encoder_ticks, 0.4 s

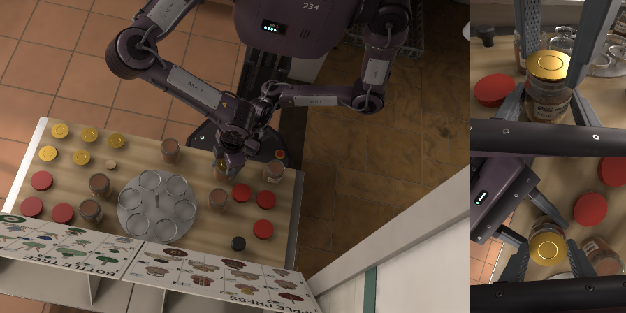R joints 90 24 -119 111 -63 -9 55, 364 -74 980, 0 0 -100, 87 50 0, 49. L joints 9 16 -95 88 65 -20 -158, 361 -75 927, 88 -33 -34, -35 -94 0, 57. Torso joints 903. Base. Camera 953 -112 2227, -44 4 -90, -17 98 13
3076,2316,698,3308,1333,1941,2674,49,2150,2235,970,3046,2791,1818,252,57,903,0,0,2048

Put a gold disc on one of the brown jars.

3067,2313,693,3301,1340,1932,2670,36,2151,2236,971,3046,2790,1817,253,44,902,0,0,2048
